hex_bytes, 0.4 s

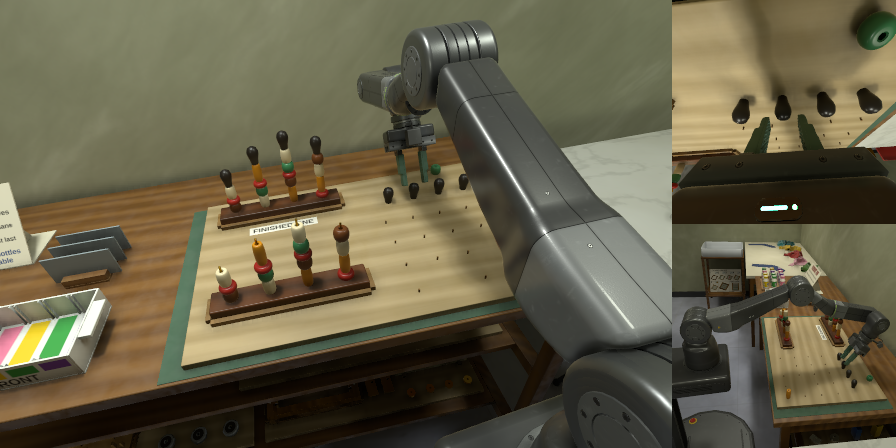R 145 466 749, 9 87 -49, 98 0 18, 39. Base. Camera 533, -6 61 79, 100 9 0

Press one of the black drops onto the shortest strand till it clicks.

8837FC8E6800800800A58800800800
